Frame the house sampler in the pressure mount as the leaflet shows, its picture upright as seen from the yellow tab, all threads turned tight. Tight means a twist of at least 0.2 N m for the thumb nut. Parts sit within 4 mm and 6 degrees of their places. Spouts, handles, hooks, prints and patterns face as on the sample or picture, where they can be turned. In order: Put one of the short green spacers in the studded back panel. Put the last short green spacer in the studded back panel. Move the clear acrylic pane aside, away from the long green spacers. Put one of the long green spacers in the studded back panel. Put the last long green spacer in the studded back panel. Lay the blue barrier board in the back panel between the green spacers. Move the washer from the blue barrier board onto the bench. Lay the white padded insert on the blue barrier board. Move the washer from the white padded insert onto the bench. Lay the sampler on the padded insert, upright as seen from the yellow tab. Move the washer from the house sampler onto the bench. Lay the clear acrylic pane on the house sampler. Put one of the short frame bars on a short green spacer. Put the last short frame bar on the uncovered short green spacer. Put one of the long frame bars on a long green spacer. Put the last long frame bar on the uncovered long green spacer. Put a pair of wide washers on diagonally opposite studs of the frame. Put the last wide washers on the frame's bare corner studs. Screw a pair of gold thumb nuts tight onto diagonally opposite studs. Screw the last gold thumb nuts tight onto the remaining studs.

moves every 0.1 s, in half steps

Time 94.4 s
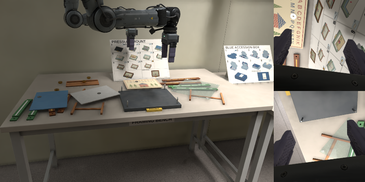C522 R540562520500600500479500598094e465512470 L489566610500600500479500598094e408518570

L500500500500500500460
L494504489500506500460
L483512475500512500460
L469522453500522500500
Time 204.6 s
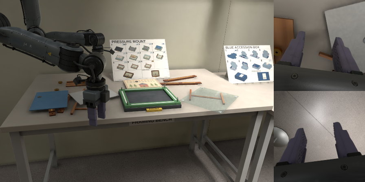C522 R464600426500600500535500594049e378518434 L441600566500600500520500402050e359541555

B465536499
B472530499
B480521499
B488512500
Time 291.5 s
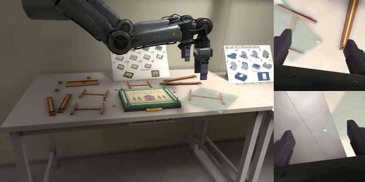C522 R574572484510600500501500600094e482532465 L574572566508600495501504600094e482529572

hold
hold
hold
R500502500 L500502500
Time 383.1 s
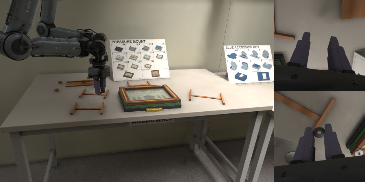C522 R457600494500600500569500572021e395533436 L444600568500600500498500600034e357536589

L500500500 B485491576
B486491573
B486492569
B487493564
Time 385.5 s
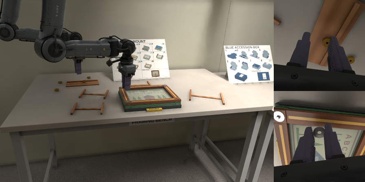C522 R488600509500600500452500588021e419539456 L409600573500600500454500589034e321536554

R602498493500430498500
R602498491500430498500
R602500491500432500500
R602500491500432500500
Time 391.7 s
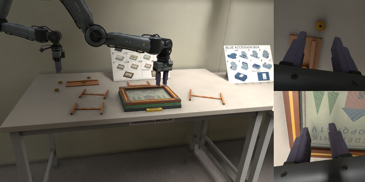C522 R536600528500600500411500454034e453531500 L376600581500600500478500598047e287529587

L498538502
L498556502
L498568502
L500562502
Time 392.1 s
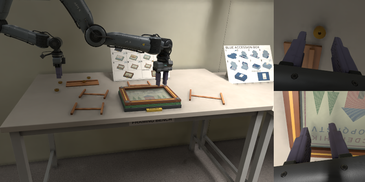C522 R536600528500600500411500454034e453531500 L375612581499600500478500598047e289531583

L500550502
L500534500
L500520500
L500508500
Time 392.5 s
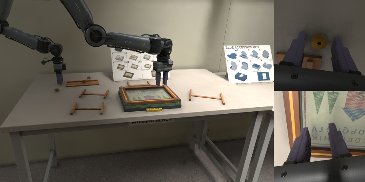C522 R536600528500600500411500454034e453531500 L375620581500600500478500598047e291532581

L500502500
hold
L500500500500500500460
L500500500500500500460
L500500500500500500460
hold
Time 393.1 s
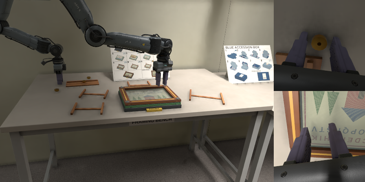C522 R536600528500600500411500454034e453531500 L375620581500600500478500598034e291532581

L500500500500500500466
hold
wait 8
L500500498
hold
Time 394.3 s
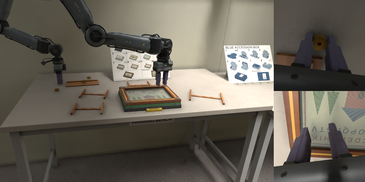C522 R536600528500600500411500454034e453531500 L375620581500600500478500598026e291532581

hold
hold
R479500510500502500513 L500498500
R455500520 L500496500
R427502534500504500500 L496492501
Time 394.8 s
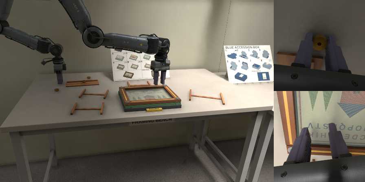C522 R531600530500600500411500455034e448533500 L375620581500600500478500598026e291532581

R410502541500506500500 L498492500
R400502545500506500500 L500490500
R400500545500506500500 L502488500
R402500544500506502500 L500484500
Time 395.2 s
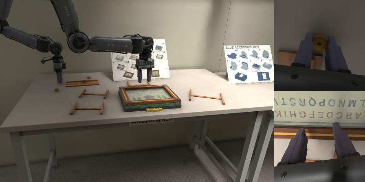C522 R510600540501600500409501459047e430539500 L375618581500600500478500598026e291532582

R402502544500506502500 L500484500
R401502547500506500500 L500482500
R400500545500506500500 L500478500
R402500544500506502500 L498476500
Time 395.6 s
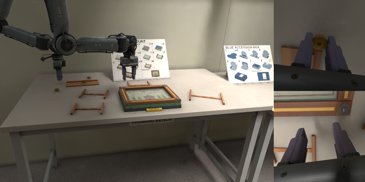C522 R487600550501600500407500463047e416541496 L375614581500600500478500598026e289531583

R403502546500506502500 L500476500
R401502547500506500500 L502474500
R402500544500506500500 L500474500
R402500544500506502500 L500476500
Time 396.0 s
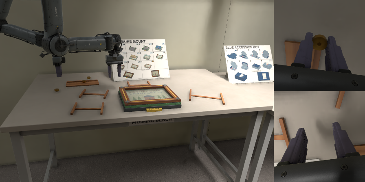C522 R465600560500600500405500468047e409541489 L375608581500600500478500598026e288530584

R402500544500506502500 L500478500
R402500544500506500500 L502480502
R403500546500506500500 L500482500
R403500546500506502500 L500484500
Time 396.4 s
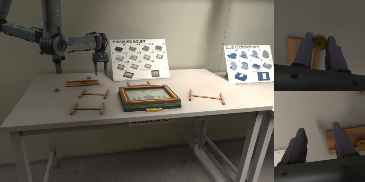C522 R443600570500600499404500472047e410541486 L375603581500600500478500598026e287530586

R401500547500506502500 L500486500
R402500544500506500500 L500488500
R408500541500506500500 L500490500
R427500534 L500494500
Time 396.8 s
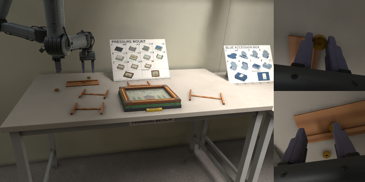C522 R421600579501600499403500477047e413541490 L375601581500600500478500598026e287529587

R449500524502502502500 L500496500
R476500511
R494500503500502500500
hold
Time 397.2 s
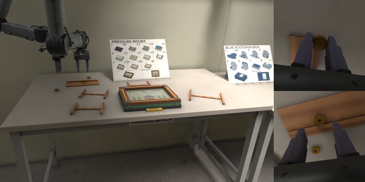C522 R414600582500600500402500478047e413541492 L375600581500600500478500598026e286529587

R500500500
R500504500 L500498500
R500516500
R500532502
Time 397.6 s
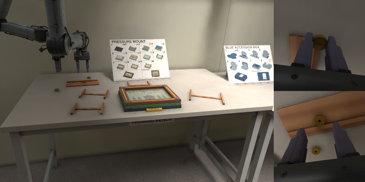C522 R414602583500600500402500479047e413541492 L375600581500600500478500598026e286529587

R500550502
R500560500
R500556500500500502500
R500546500
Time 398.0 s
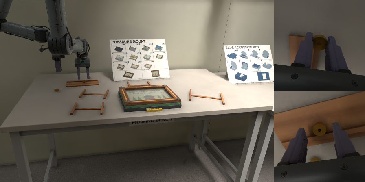C522 R414614583500600499402500479047e414541494 L375600581500600500478500598026e286529587

R500530502
R500518500
R502508500
R502502500 L500500500
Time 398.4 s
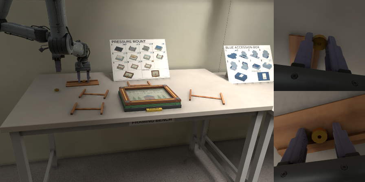C522 R414618583499600500402499479047e414541495 L375600581500600500478500598026e286529587

hold
R500500500500500500460
R500500500500500500460
R500500500500500500460
hold
